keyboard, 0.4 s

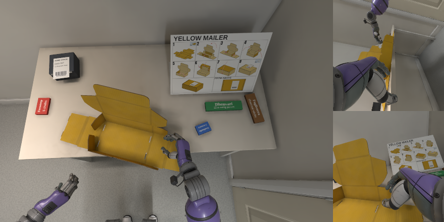R 6 808 130, -65 68 33, 32 -15 94, 27, tips 15 26 125, 21 68 125, 4 68 125, -12 69 121. L -409 892 -21, -4 67 74, -91 29 -31, 60, tips 15 -9 124, 21 -84 126, 4 -85 125, -13 -85 122. Base. Camera 1721, 1 95 32, 100 -1 0

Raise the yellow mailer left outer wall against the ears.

R> a16 r4 s5 k1 q8 l14 x1 L> a22 f29 s24 i10 j9
